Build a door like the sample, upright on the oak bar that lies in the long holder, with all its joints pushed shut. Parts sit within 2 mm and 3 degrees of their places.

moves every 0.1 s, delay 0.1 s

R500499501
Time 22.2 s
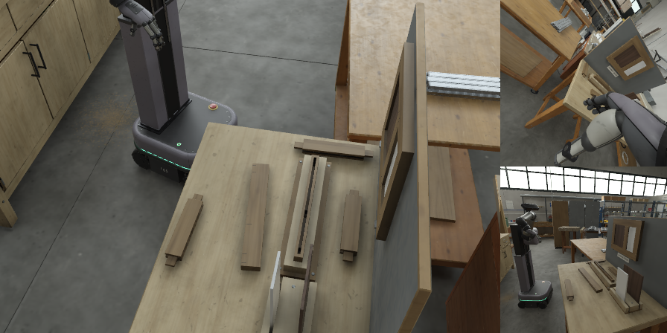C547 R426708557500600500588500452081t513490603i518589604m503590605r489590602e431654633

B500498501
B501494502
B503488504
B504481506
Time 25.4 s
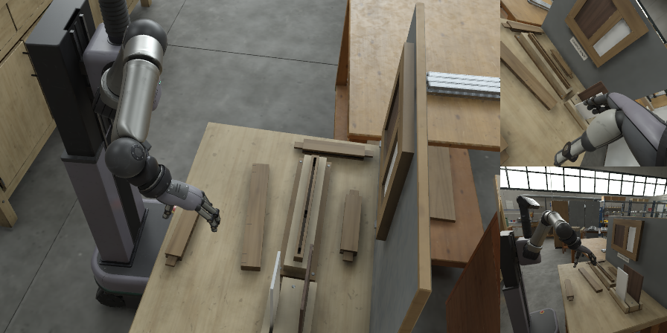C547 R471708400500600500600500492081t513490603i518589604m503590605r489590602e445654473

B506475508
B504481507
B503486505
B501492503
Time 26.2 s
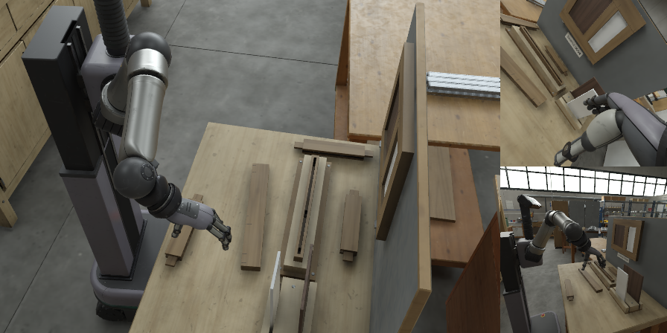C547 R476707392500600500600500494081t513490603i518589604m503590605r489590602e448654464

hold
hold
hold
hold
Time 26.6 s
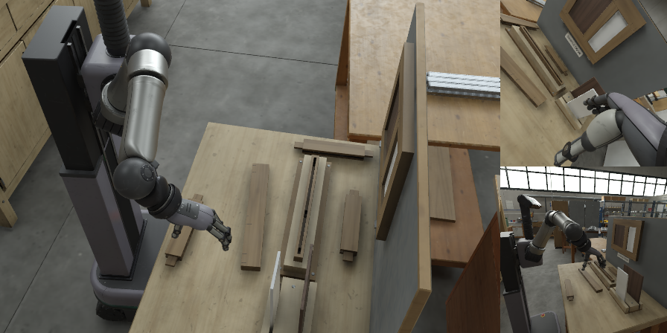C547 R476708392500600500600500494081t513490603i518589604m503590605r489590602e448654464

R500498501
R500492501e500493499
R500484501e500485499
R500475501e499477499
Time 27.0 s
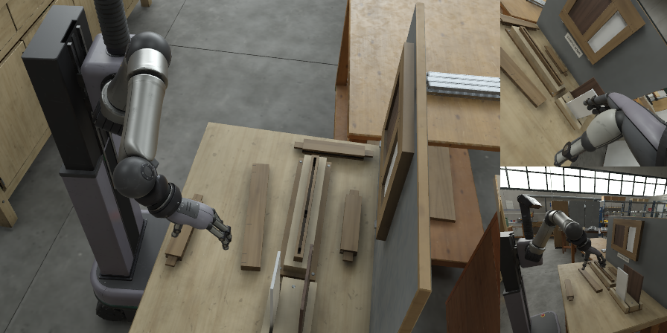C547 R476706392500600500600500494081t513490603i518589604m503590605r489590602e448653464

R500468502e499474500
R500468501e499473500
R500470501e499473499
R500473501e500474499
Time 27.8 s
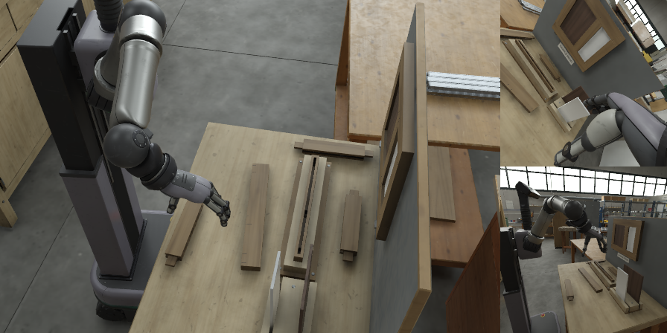C547 R476686392500600500600500494081t513490603i518589604m503590605r489590602e448633464

hold
hold
hold
hold
hold
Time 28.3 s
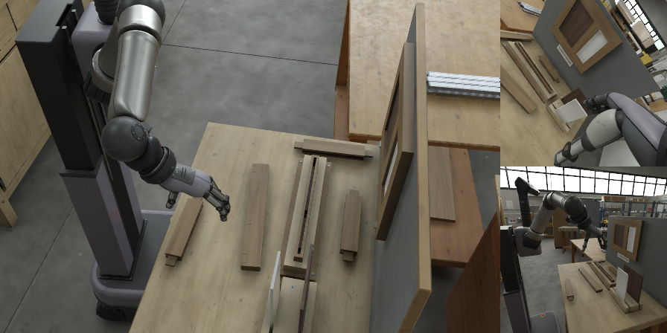C547 R476684392500600500600500494081t513490603i518589604m503590605r489590602e448630464

R500499501
R505501503500498501500
R514506506499494503500
R527511511499490505500
R539517517498485508500e516508501
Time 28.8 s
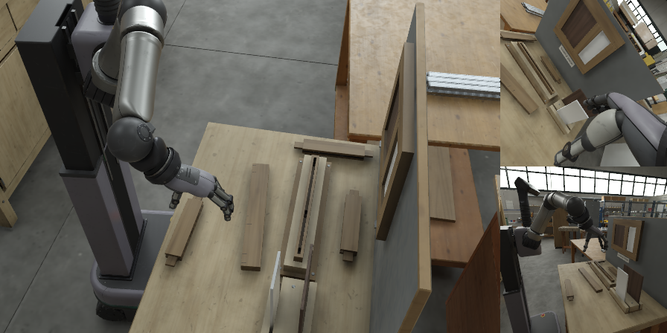C547 R478686393498600500600502498081t513490603i518589604m503590605r489590602e449631464

R550523523497481509500e519511502
R559530531497477510500e523514503
R566537540497473511500e527518504
R571544550497470511500e529521505
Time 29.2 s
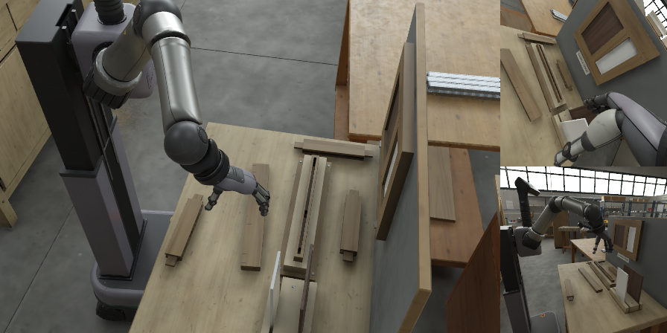C547 R498696403486599494596515525081t513490603i518589604m503590605r489590602e458636465

R574550560498467510500e531525506
R573554570499466508500e531528507
R569556580501465506500e531530508
R564557588502465503500e529532509
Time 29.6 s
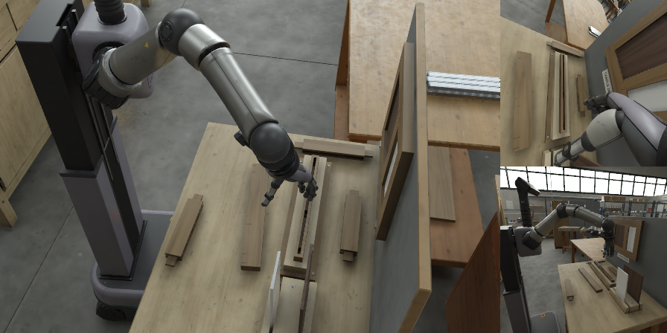C547 R520712422479597486579526556081t513490603i518589604m503590605r489590602e466643467

R557556594504466501500e527533510
R549552598506467498500e525534510
R541546599508470496500e522533511
R533539596509474495500e519532511
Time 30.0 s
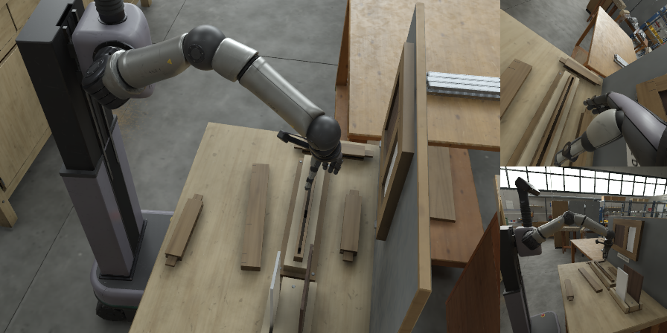C547 R540731454484597482550524584081t513490603i518589604m503590605r489590602e476654471

R526532591510478494500e516530510
R520525583510481494500e513528509
R515518573510484494500e510525508
R511513561509488494500e507520507
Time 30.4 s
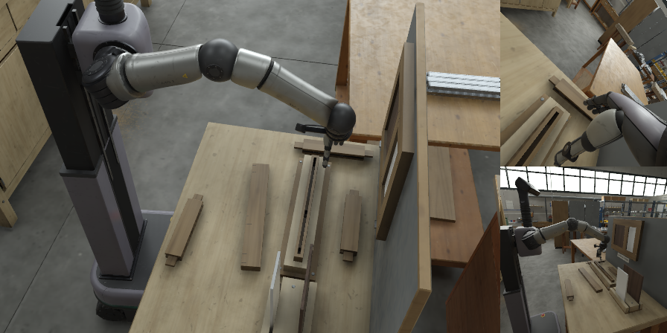C547 R549743485493599490527511596081t513490603i518589604m503590605r489590602e482665475

R508508549508491495500e505517505
R505505536506494496500
R503502523504497497500
hold
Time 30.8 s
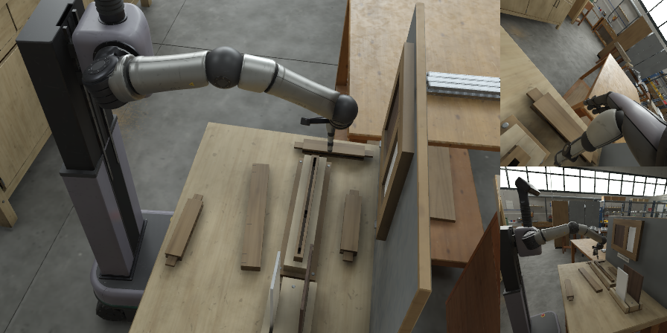C547 R553746501499600499517502599081t513490603i518589604m503590605r489590602e484672477

hold
hold
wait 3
R498498501
hold
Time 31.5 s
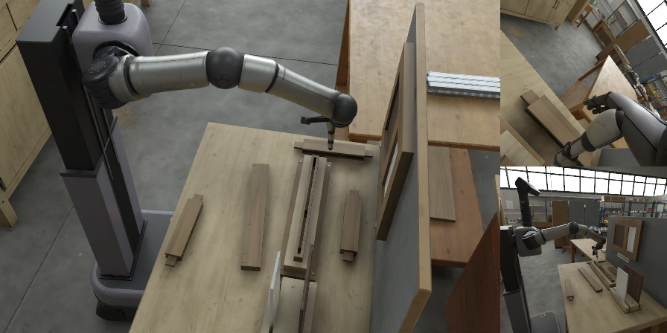C547 R553746503500600500516500599081t513490603i518589604m503590605r489590602e485672477

hold
hold
hold
R499504501t500505501i500495501m500495500r500495500
R499509501
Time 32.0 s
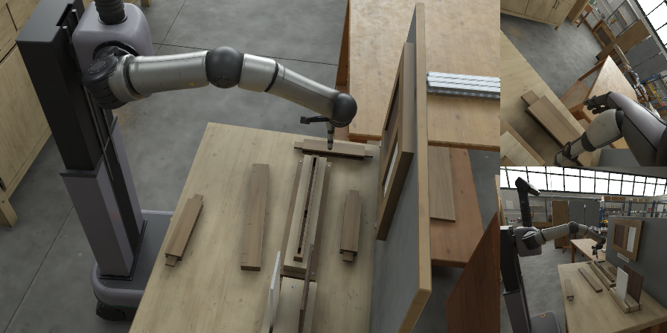C547 R553746503500600500516500599081t513490603i518589604m503590605r489590602e484672477

R499518501500499500500i500494501m500495500r500495500
R499524501t500506500i500495500m500495500r500495500
R499526501t500506500i500495500m500495500r500495500
R499524501t500505500i500496500m500495500r500495500
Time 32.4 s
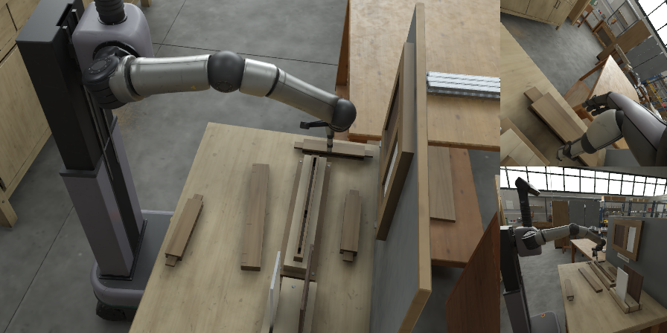C547 R553751503500600500516500599074t513496604i518582606m503584605r490584602e485676477

R499518501t500505500i500496500m500495500r500495500
R499512501t500506500i500496500m500495500r500495500
R499506501t500506500i500496500m500495500r500495500
Rt500505500i500496500m500495500r500495500
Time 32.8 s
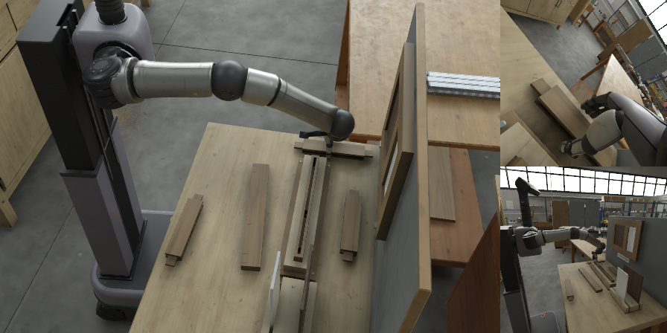C547 R553759503500600500515500599062t513503604i518576605m503577605r490577602e486681478

Rt500505500i500496500m500495500r500495500
Rt500505500i500496500m500495500r500495500
Rt500505500i500495500m500495500r500495500
Rt500504500i500495500m500495500r500495500
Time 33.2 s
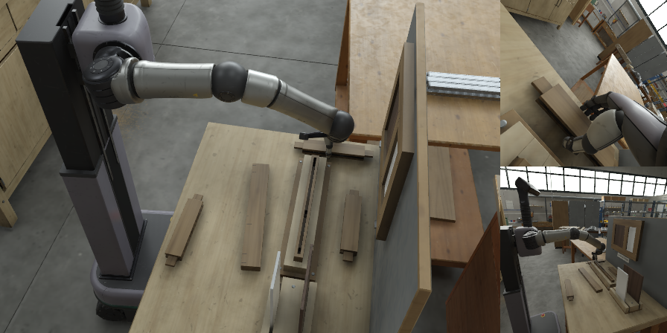C547 R553759503500600500515500599050t513509604i518571605m503571605r490571602e486682478

Rt500504500i500495500m500495500r500495500
Rt500504500i500495500m500495500r500495500
Rt500504500i500495500m500495500r500495500
Rt500504500i500495500m500495500r500495500
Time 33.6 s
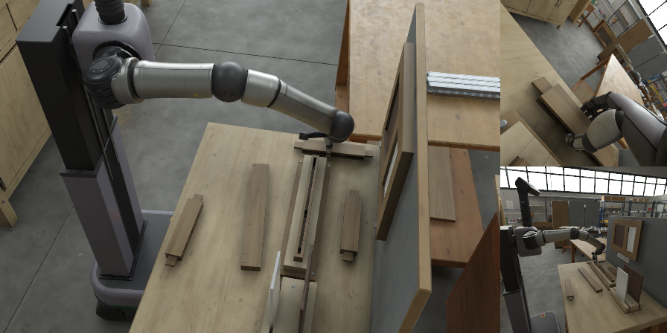C547 R553759503500600500515500599039t513513604i517565605m504565605r490565602e486682478

Rt499500500i500499500m500499500r500495500
Rt500507499i500497499m500499499r500499500
Rt501515498i500494499m500498499r500499500
Rt501519496i500492498m500496499r500498499
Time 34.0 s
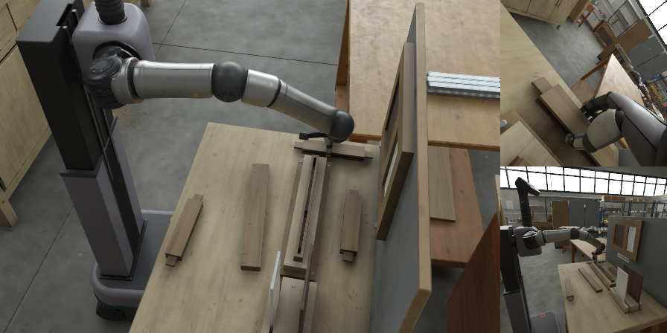C547 R553759503500600500515500599037t513513605i517563605m504563605r490562602e486682478

hold
Rt500517496i500489498m500493499r500497499
hold
hold
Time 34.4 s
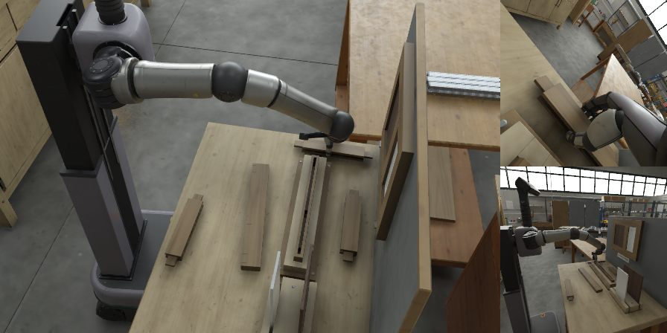C547 R553759503500600500515500599033t513516604i518563605m503562605r489562602e486682477

R499496501
R499493501
R498486500500500498500
R496480499499500495500
R492471497498500489500
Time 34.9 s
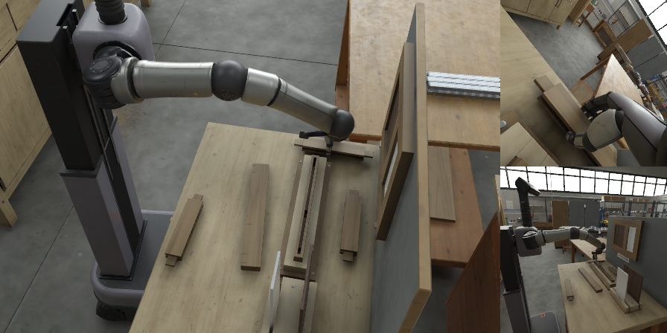C547 R553758503500600500515500599033t513516604i518562605m503562605r489562602e486680477

R487465495496500482500
R482460492494501473500
R478459490493500466500
R477458488492499462500
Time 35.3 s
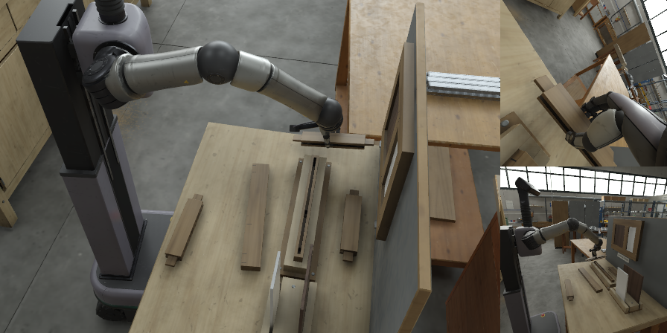C547 R550747501520598496516501599033t513516604i518562605m503562605r489562602e480662471

R478458487491498460500
R481460486491498458500
R483462485491497458500
R486466482491498457500
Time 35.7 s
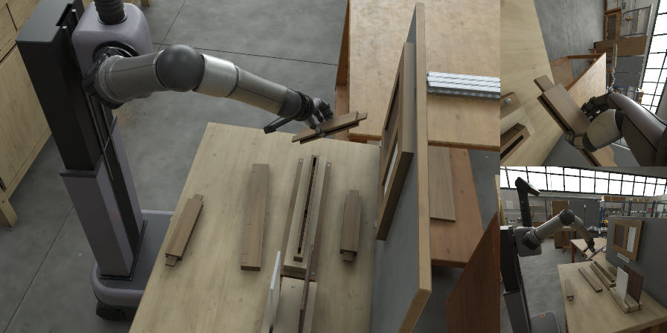C547 R544731495567573488515502599033t513516604i518562605m503562605r489562602e459657440

R488472479492498457500e457563441
R489480477493499458500e459570453
R490488477494499461500t499516496e462565466
R491496478494499467500
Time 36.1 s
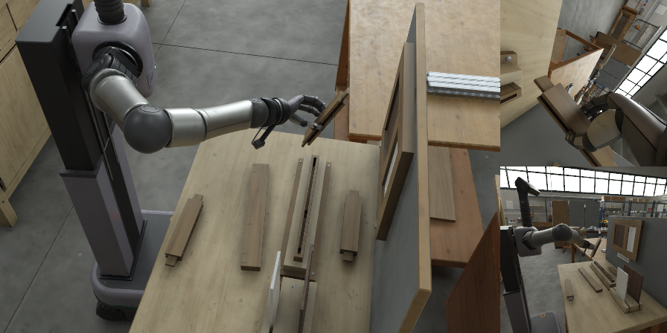C547 R541721489592536486514504599033t513516604i518562605m503562605r489562602e449673425

R492502483495499475500
R495506490497499484500
R497508496498499491500
R499508500499500495500
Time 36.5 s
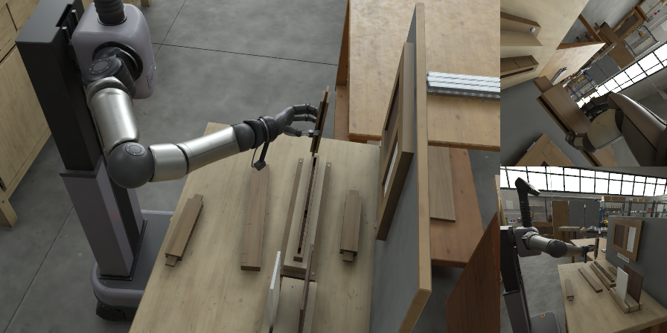C547 R539720482599504485515504599033t513516604i518562605m503562605r489562602e440688420

R499506501
hold
hold
hold
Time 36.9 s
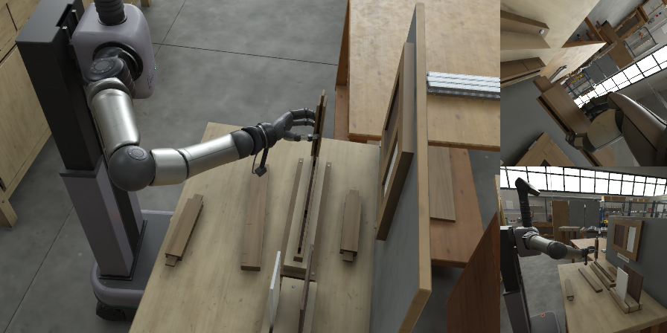C547 R539722481599500485515504599033t513516604i518562605m503562605r489562602e441690420

hold
hold
R500499502
hold
R500499502
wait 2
R500500501500498500500
R500501501500496499500
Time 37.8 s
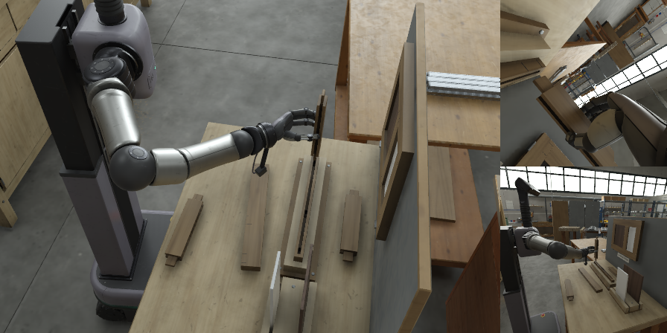C547 R539723482599500485515504599033t513516604i518562605m503562605r489562602e441690420

R500504500500496499500
R500505500
R500506501
R500506502
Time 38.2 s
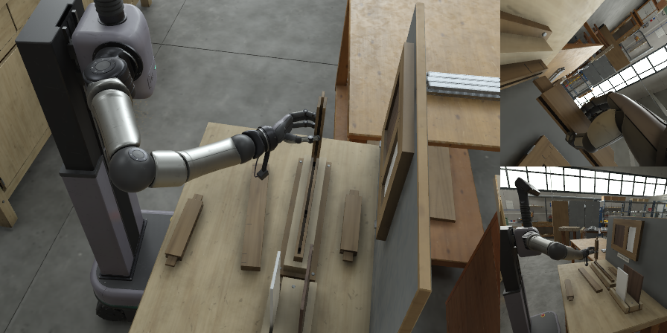C547 R539724482599499489511504599033t513516604i518562605m503562605r489562602e441691420

R499507502
R499507501
R499507501
R500506501
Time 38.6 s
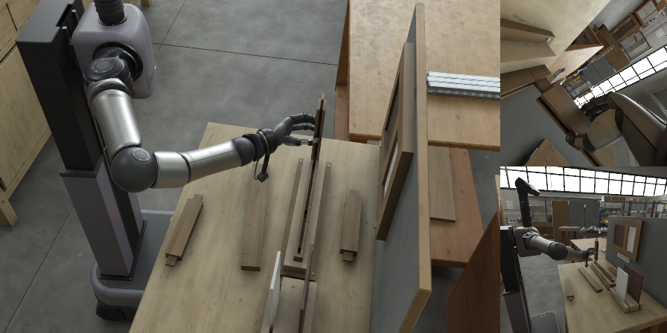C547 R539727482599499489511504599034t512516604i518562605m503562605r489562602e442691420

R500506501
R500506501
R499506501
R499506501
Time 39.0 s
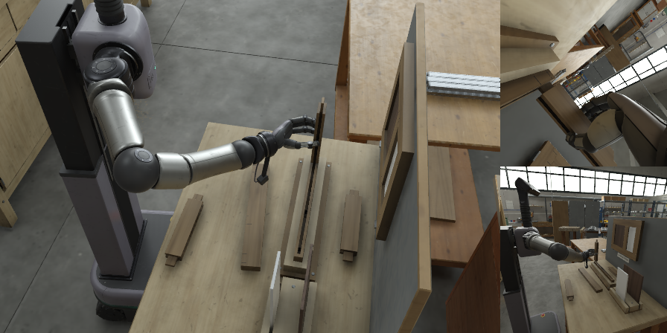C547 R539729482599499489511504599034t512516604i518562605m503562605r489562602e443692421

R500506501
R500505501
R500503501
hold
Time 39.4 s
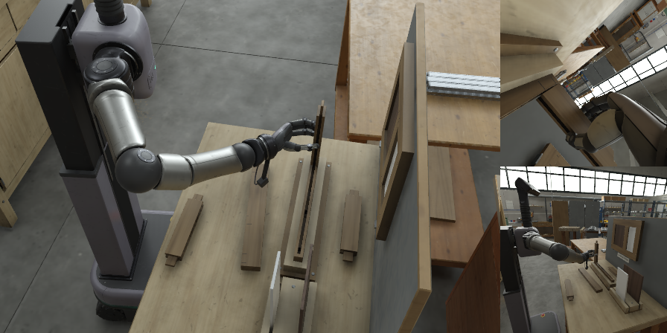C547 R539731482599499489511504599034t512516604i518562605m503562605r489562602e443692421

hold
hold
hold
R500500501
hold
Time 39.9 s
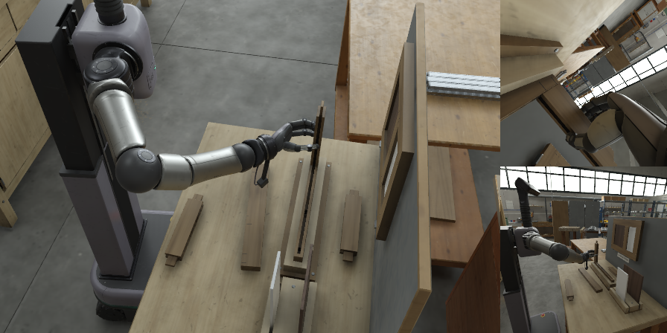C547 R539731482599499489511504599034t512516604i518562605m503562605r489562602e443693421

hold
R500501501t500510499i499495499m500497499r501499500
R499501501t500501500i500499500m500499500r500499500
R497501501t500499500i500501500m500501500r500501500
R494500502t500498500i501503500m500503500r500503500
R489499503t500497500i500504500m500504500r500505500
R484499503500500501500t501493500i500507500m500508500r500508500
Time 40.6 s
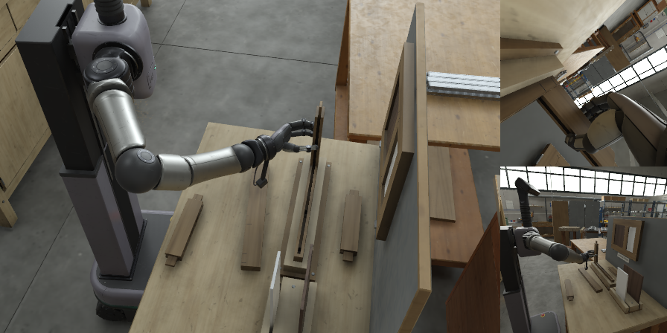C547 R538732482599499489511504599038t512513604i518564605m503563606r489563602e443693421

R478498500503502503500t501486500i500514500m500515500r500514500
R475497495506505506500t501487500i500514500m500514500r500514500
R474496487511509510500t500491500
R476495479515513513500
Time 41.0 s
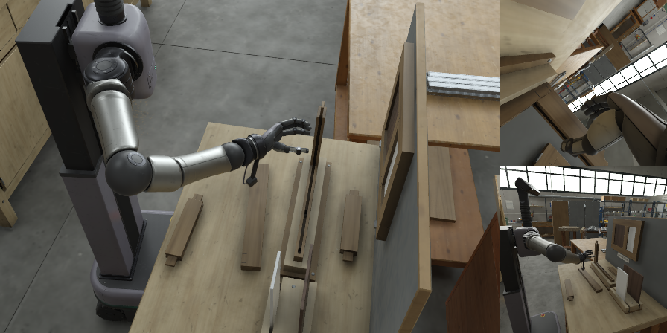C547 R532732481599503487513501599063t513502604i518577606m503577606r489577602e437693419

R480495470519517517500
R485494464523520520500
R492495462525522521500
R500496462526523520500
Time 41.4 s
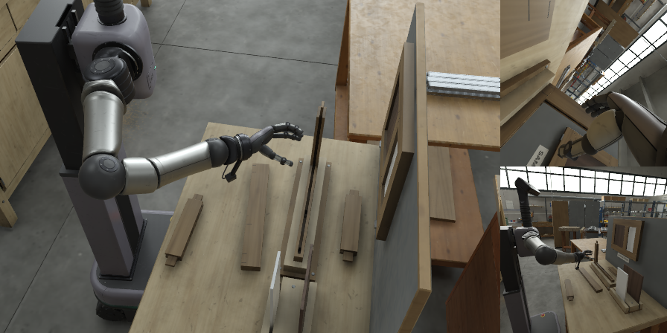C547 R524731471593525472533485593070t512498604i518580605m503580606r489581602e425692416

R510498462526525519500
R519499462526526518500
R526501465526527517500
R531503467526528517500
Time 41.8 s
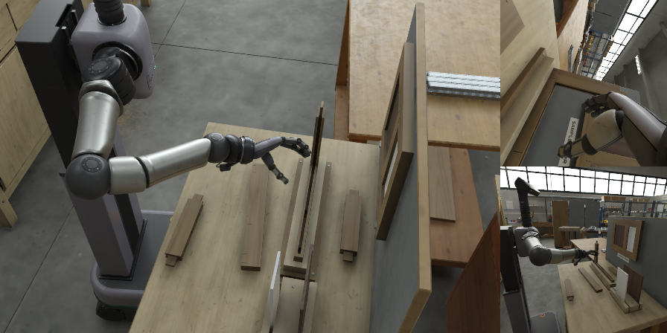C547 R526731457573556460562470573070t512498604i518581605m503580606r489581602e421692416

R535507472527528517500
R539510475527527518500e545487509
R542514480526526518500e551488514
R544517483526525519500e555490519
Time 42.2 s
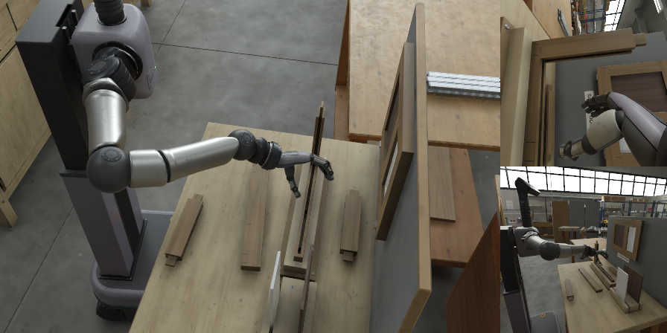C547 R537734446545581462587469537070t512498604i518581605m503580606r489581602e433687418

R544519486526525519500
R543519488525524518500
R538517490522521515500
R532514492519517512500
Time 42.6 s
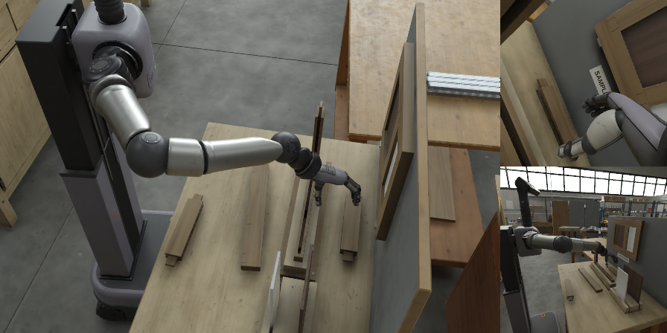C547 R551741441515597481599485502070t512498604i518581605m503580606r489581602e452684425

R523509494514513508500
R514505496509508505500
R507502498504505503500
hold
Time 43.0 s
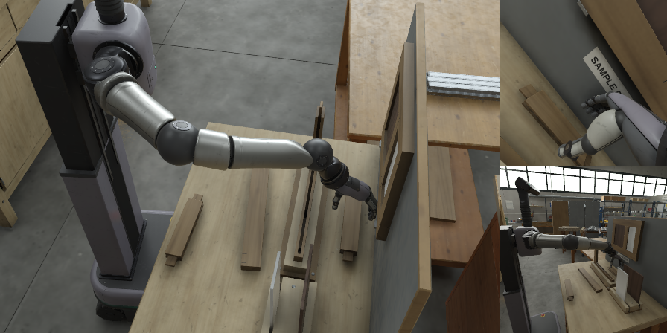C547 R560746439501600498599499483070t512498604i518581605m503580606r489581602e464685434

hold
R499499501500500500500
hold
hold
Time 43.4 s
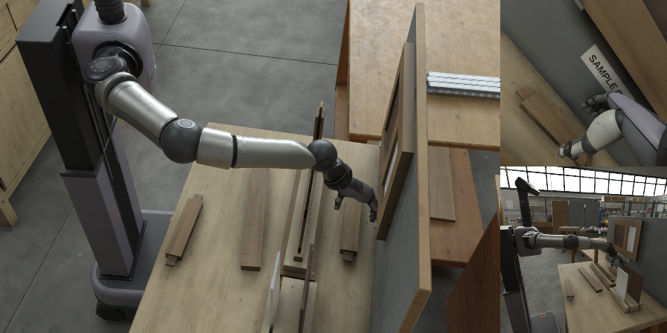C547 R561746438500600499598500481070t512498604i518581605m503580606r489581602e465686435

hold
hold
hold
R498498501
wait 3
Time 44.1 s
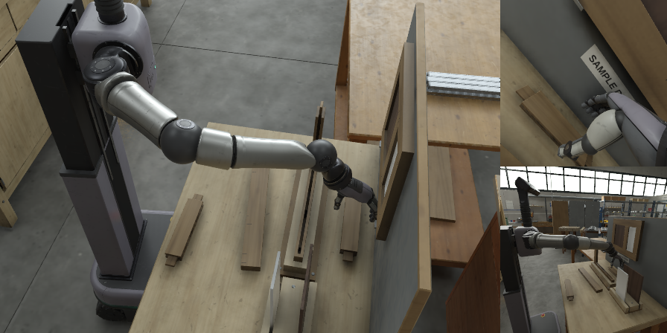C547 R561746438500600500598500481070t512498604i518581605m503580606r489581602e465686434

hold
R499503501t500505500i500495500m500496500r500495500
R499509502
R499518502t500505500i500495500m500496500r500495500
R499524502t500505500i500495500m500495500r500495500
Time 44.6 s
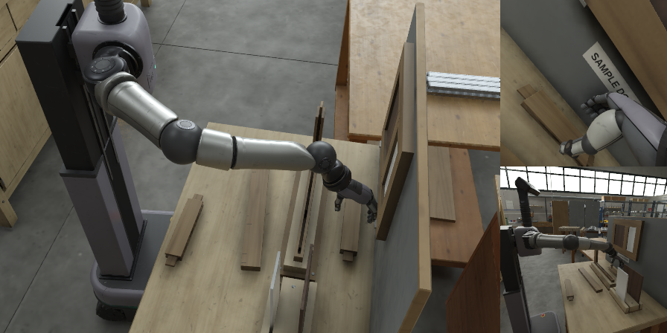C547 R561749439500600500598500481061t513502604i518576605m503577606r489576602e465687435

R499526502t500505500i500495500m500495500r500495500
R499525502501501499500t500505500i500495500m500495500r500495500
R499519501t500505500i500495500m500495500r500495500
R499512501t500505500i500495500m500495500r500495500
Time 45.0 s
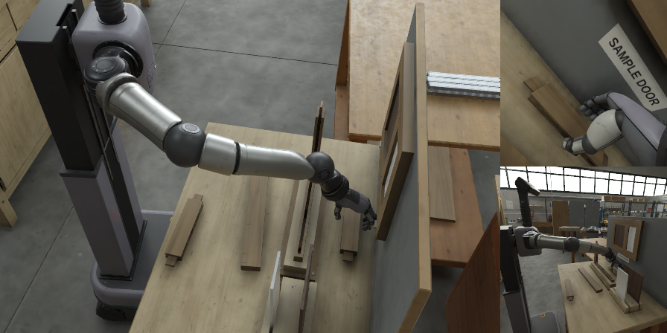C547 R561757439500600500598500481051t513507604i518571605m503572606r490571602e466689436

R499506501500500500500t500504500i500495500m500495500r500495500
Rt500504500i500495500m500494500r500495500
Rt500504500i500495500m500494500r500495500
Rt500504500i500495500m500494500r500495500
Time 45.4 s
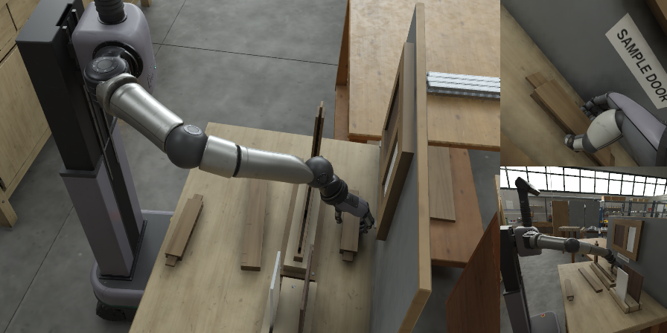C547 R560759439500600500598500481039t513513604i518564605m503564606r490564602e467691436

Rt500501500i500495500m500494500r500495500
Rt500503500i500498500m500499500r500494500
Rt500511499i500496499m500498499r500499500
Rt501519496i500493498m500498498r500498500
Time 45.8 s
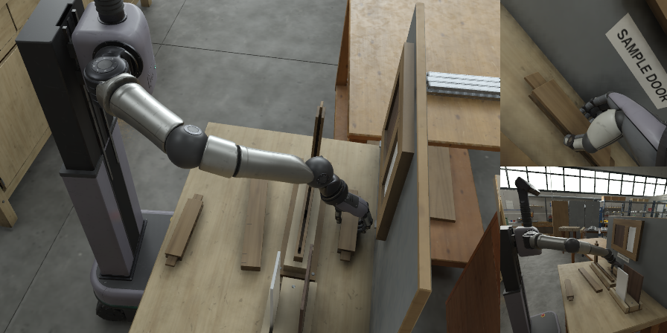C547 R560759439500600500598500481037t513512605i518561605m503562606r489560603e467691436

Rt501520496i500492498m500496498r500498499
Rt501519496i500490498m500494498
Rt500517497i500488498m500493499r500496499
Rr500497499
hold
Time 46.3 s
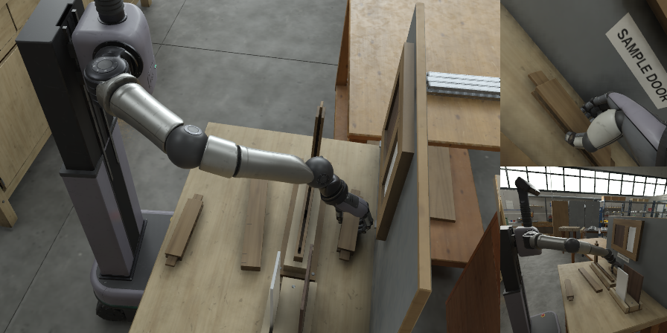C547 R560759439500600500598500481034t513515604i518561605m503561605r489561602e467691436

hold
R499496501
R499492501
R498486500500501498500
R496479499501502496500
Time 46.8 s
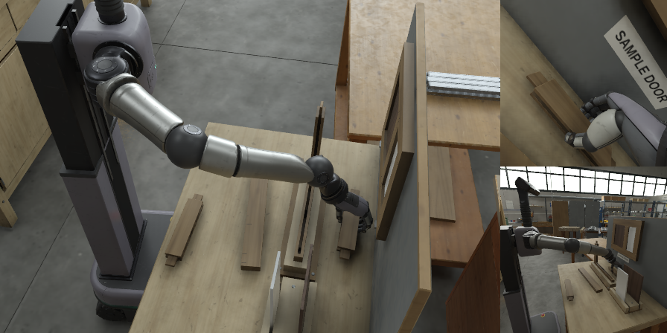C547 R561758439500600500598500481034t513515605i518561605m503561606r489561602e466691436

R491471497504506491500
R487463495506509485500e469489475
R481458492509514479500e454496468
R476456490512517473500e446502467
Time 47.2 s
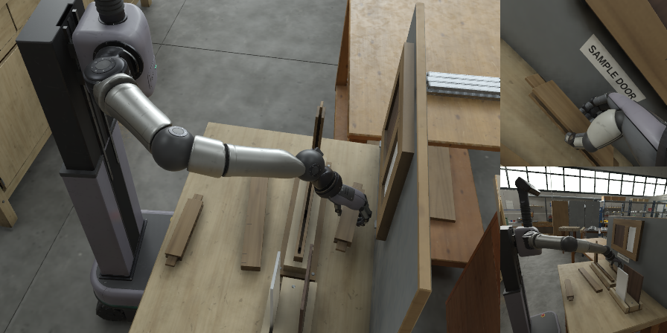C547 R558748437513599505596489473033t513515605i518561605m503561606r489560602e460687431

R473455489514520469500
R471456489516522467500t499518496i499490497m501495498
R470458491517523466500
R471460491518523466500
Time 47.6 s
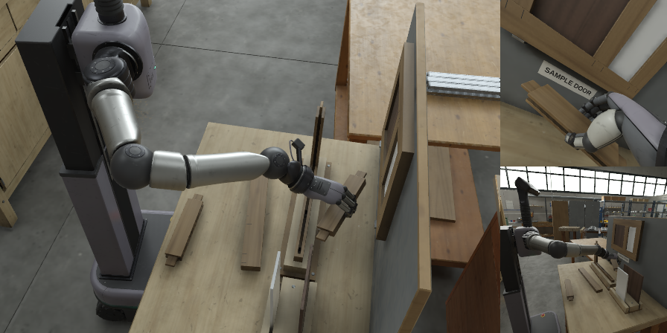C547 R550733433548587513577465448033t512515604i518561605m503561605r489560602e442689420

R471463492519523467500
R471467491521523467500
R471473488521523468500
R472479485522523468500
